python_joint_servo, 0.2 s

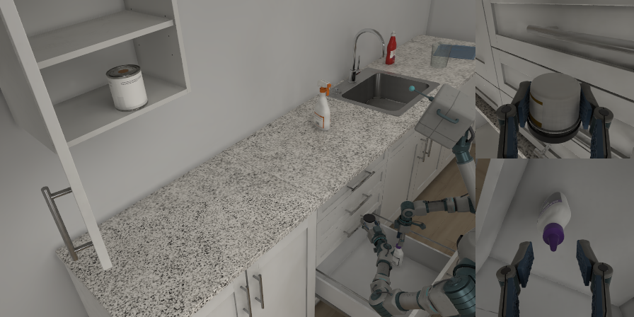R joints 73 52 -64 86 63 -72 -2, 577 -343 187, 5 4 -100, -55 84 1, 50. L joints 75 7 -76 79 -52 -28 98, 685 -174 384, 78 -63 0, 63 78 -1, 50. Torso joints 33. Base. Camera -43 1303 1842, 63 -55 -55, -70 -71 -9
right.servo_j([1.266, 0.904, -1.118, 1.510, 1.100, -1.254, -0.031])
right.gripper.move(0.050)
left.servo_j([1.301, 0.126, -1.322, 1.378, -0.908, -0.492, 1.706])
left.gripper.move(0.050)
torso.move(0.033)
base.move(0.000, 0.000, 0.000)

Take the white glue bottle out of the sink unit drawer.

right.servo_j([1.239, 0.870, -1.125, 1.448, 1.077, -1.204, -0.051])
left.servo_j([1.301, 0.126, -1.322, 1.378, -0.909, -0.492, 1.707])
left.gripper.move(0.045)
